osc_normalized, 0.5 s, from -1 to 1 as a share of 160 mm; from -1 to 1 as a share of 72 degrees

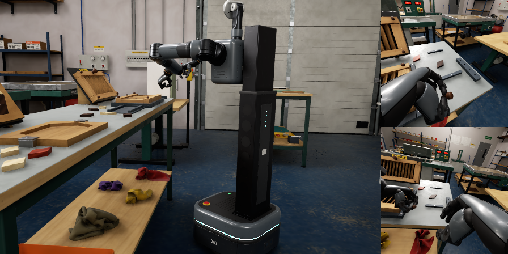R 665 -184 1030, -13 42 -90, 94 33 2, 26, tips 17 26 124, 25 68 125, 6 68 125, -13 40 67. L 677 -19 943, 15 -57 -81, -84 -51 21, 0, tips 16 -34 107, 24 -51 108, 6 -44 68, -13 -41 61. Base. Camera -1088 1546 1051, 69 -71 -17, -72 -70 2

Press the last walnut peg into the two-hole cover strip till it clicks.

[0.484, 0.541, 0.058, 0.101, 0.037, -0.044, 0.46, 0.000, 0.000, 0.000, 0.000, 0.000, 0.000, 0.000, 0.000, 0.000, 0.000, 0.000, 0.000, 0.393, 0.232, -0.136, -0.090, -0.024, 0.004, 1.00, 0.000, 0.000, 0.000, 0.000, 0.000, 0.000, 0.000, 0.000, -0.015, 0.000, -0.005, -0.007, 0.000, 0.000, 0.000]
